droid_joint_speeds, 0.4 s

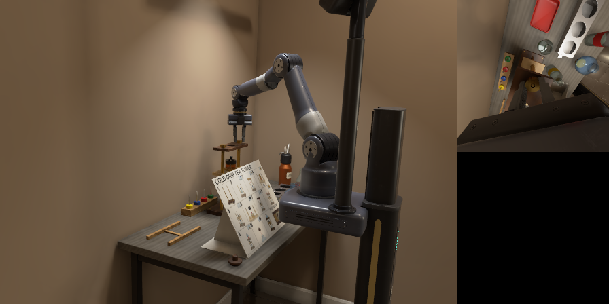R joints 28 39 66 0 75 26, 522 -245 329, -1 1 -100, -81 -59 0, 27. Torso joints 575. Base. Camera -305 1444 614, 46 -87 -18, -88 -47 3

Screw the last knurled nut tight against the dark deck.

[0.00, 0.00, 0.00, 0.00, 0.00, 2.04, 0.81, 0.000, 0.000, 0.000, 0.000]
